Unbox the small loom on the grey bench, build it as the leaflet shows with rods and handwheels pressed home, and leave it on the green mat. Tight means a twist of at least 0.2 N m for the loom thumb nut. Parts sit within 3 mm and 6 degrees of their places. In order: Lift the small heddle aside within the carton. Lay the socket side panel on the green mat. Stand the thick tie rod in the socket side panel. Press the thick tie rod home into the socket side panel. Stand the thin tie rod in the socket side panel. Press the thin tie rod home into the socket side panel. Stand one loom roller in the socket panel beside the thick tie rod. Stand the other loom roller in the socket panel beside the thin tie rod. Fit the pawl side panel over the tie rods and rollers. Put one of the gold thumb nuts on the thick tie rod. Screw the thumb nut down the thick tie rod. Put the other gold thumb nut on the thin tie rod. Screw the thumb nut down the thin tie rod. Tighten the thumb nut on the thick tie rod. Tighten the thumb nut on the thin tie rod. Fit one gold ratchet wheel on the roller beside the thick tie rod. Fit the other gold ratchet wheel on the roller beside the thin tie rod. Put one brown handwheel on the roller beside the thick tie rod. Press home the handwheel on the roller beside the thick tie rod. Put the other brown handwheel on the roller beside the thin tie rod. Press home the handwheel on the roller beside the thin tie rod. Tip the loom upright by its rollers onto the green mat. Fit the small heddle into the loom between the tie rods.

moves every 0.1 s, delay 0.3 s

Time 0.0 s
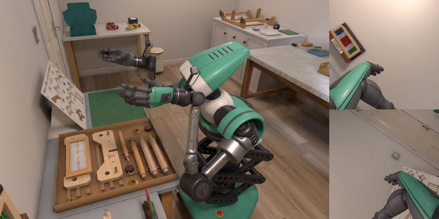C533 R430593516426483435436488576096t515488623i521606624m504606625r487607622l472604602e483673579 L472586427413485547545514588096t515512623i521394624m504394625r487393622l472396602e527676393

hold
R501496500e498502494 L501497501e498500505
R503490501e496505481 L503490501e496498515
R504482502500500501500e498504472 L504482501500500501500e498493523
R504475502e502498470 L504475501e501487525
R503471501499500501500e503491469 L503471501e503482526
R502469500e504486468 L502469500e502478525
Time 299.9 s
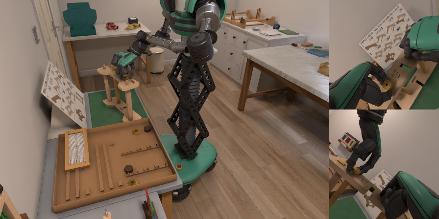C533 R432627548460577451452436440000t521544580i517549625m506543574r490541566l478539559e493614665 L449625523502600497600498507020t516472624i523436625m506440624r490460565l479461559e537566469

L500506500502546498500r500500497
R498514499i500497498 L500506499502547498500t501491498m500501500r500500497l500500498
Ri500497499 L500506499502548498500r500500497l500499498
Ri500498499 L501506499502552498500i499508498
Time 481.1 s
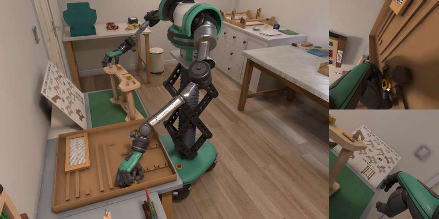C533 R408646604468593479422462450034t515522624i524571625m507571626r490541566l478539560e475588702 L467685401524590464583500556018t517476606i517431607m506456574r490460566l479461559e536601475

hold
Li500499500
Lt500498500i500502500
Lt501495500i501505500
hold
Li500505500
Lt500499500i499500500
Lt499501499i500502499
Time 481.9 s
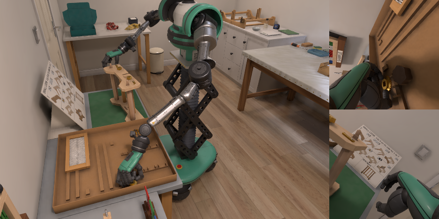C533 R408646604468593479422462450034t515522624i524571625m507571626r490541566l478539560e475588702 L467685401524590464583500556013t517473606i518434608m506456574r490460566l479461559e536601475

Lt500498498i501504498m500500497r500500498l500500498
Lt500496498i501506498r500500497l501500497
Lm500500497r500500497
L500501500t501495499i501506499m500500497r500500497l501499497
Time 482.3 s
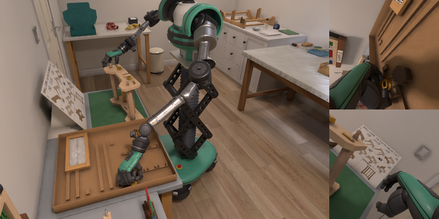C533 R408646604468593479422462450034t515522624i524571625m507571626r490541566l478539560e475588702 L467685401524590464583500556012t517473606i518436607m506456573r490460565l479461559e536601475

Lt501494498i501506498m500500497r500500497
L500500500m500500497l500500498
Lm500500497r500499497l500500498
hold
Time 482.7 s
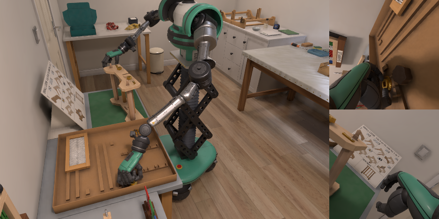C533 R408646604468593479422462450034t515522624i524571625m507571626r490541566l478539560e475588702 L467685401524590464583500556010t517471606i518436607m506456569r490460561l479460555e536601475

Lt500495498m500500497r500499497l500499498
hold
hold
Lm500499498r500499499l500499499
L500499500
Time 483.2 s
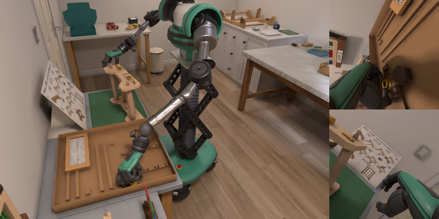C533 R408646604468593479422462450034t515522624i524571625m507571626r490541566l478539560e475588702 L467685401524590464583500556010t518471606i518436608m506456564r490458557l478459552e536601475

hold
L500498500
L500498500
L500497500
L500496500t500494497i501507497r499499499
L500496500t500496498i501505498
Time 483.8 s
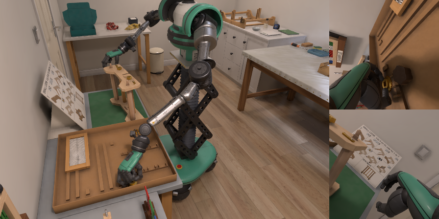C533 R408646604468593479422462450034t515522624i524571625m507571626r490541566l478539560e475588702 L467685401524590464583500556011t518471606i518436608m506455562r490458557l478459551e537600475

L500496500t500498499i501504499m500500501r500500501
L500495500m500501503l501500501
L500494500r500501502l501501502
L501493500
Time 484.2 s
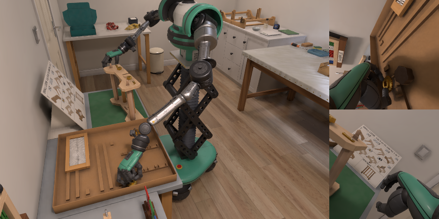C533 R408646604468593479422462450034t515522624i524571625m507571626r490541566l478539560e475588702 L467683401524590464583500556010t518471606i518436608m506455562r490457556l478458551e537600474

L501493500t500497499i501505498
L500494500t500496498
L500496501i501506497m500499499r500499499l500499499
Lt500495498i501507497m500499498r500499498
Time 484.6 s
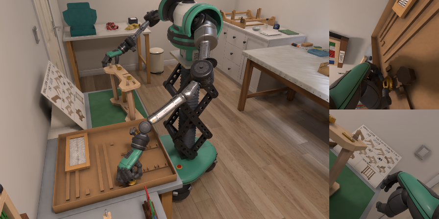C533 R408646604468593479422462450034t515522624i524571625m507571626r490541566l478539560e475588702 L467681401524590464583500556010t518471607i518436608m506456565r490458558l479459553e539598474

L500499500t500494497l500499498
hold
R499498500 L500498500m500500499
R493492497 L500493500
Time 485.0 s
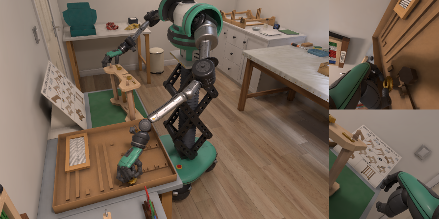C533 R408646604468593479422462450034t515522624i524571625m507571626r490541566l478539560e475588702 L467680401524590464583500556010t518471607i518437608m506455564r490457557l478459552e540598473

R486484493 L500485500
R477475489 L500472501500501500500
R471468487 L499461502
R467463485 L493452507501503500500
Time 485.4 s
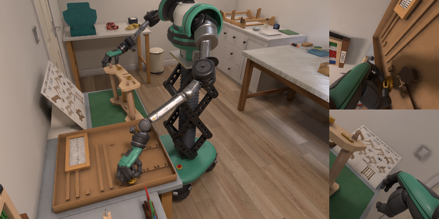C533 R406644603468593479422462450034t515522624i524571625m507571626r490540566l478539560e474588701 L467678401524590464583500556010t518471607i518436608m506455563r490457556l478458551e541597472

R466462485500498500500 L486450514501504500500
R468466487500492500500 L479451521501505500500
R474472488499485501500 L475453526501506500500
R488480487498482501500 L473455528501507500500
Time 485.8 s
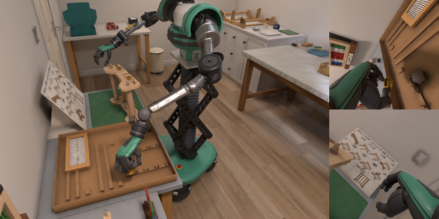C533 R394631598469593479422462450034t515522624i524571625m507571626r490541566l478539560e466589695 L465662403523590464585500553010t518471607i518436608m506455563r490457556l478458551e547588469

R502489488498481501500 L473456529501507500500
R516499495498481501500 L473456528501506500500
R525506503498481501500 L473456528500506500500
R530511508497481500500 L472455528500506500500
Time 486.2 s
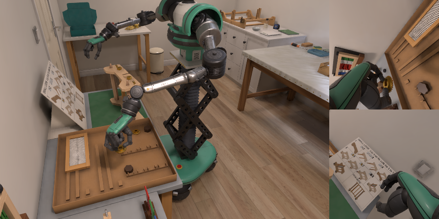C533 R386620592473592472434461436034t515522624i524571625m507571626r490541566l478539560e461585692 L455643413519591463589500546010t518471607i518436608m506455563r490457556l478458551e547584467

R530511509497481500500 L472456529501506500500e481495500
R530511509498481500500 L472456529501506500500
R530512508498481500500 L473458530500507500500
R528511507498482500500 L473462534501507500500
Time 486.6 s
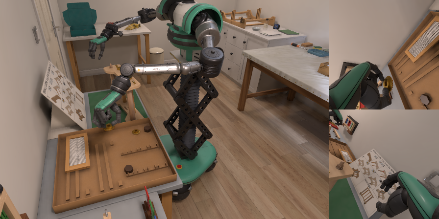C533 R396623593480591463453458422034t515522624i524571625m507571626r490541566l478539560e466581698 L444625425516591462593500538010t518471607i518436608m506455563r490457556l478458551e541583467

R525509506498483500500 L474466538501506500500
R521507505499487500500 L475471544501506500500
R517506504499491500500 L477478548500506500500
R510503502500495500500 L480486552500506500500
